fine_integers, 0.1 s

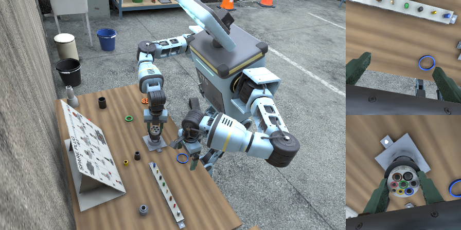R 447 79 100, 0 -1 -100, -93 37 0, 50. L 411 336 171, 1 0 -100, 0 -100 0, 110. Base. Camera 777 828 954, -37 -64 -67, -90 42 8
44718,7929,9962,17573,-25956,88,5041,41072,33559,17097,-31401,6,-118,11000,0,0,0

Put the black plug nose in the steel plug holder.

44626,7936,8766,17669,-25900,88,4549,41078,33559,17139,-31402,5,-128,11000,-19,-12,2
